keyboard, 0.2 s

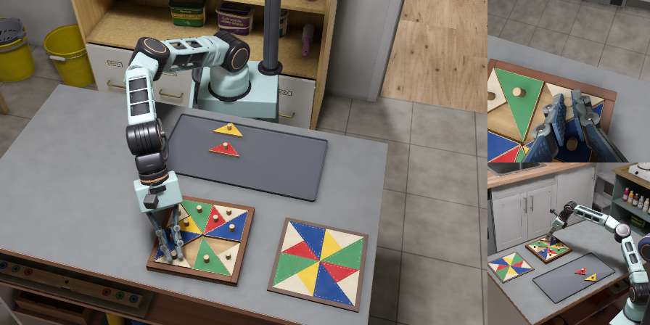R -174 1027 628, 16 87 -46, -95 1 -32, 11. Camera 1074, -1 75 66, 100 1 0

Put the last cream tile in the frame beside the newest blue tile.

> a1 f1 x11
